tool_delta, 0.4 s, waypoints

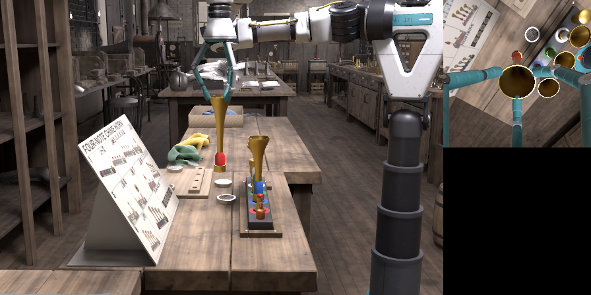R -5 149 1295, 0 100 0, 100 0 4, 49, tips 0 -31 198, 26 16 199, -27 16 199. Base. Camera 471, 0 22 98, 100 1 0

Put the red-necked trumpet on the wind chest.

R437567504500500391485t500519495i476485491m526485491 B500500500
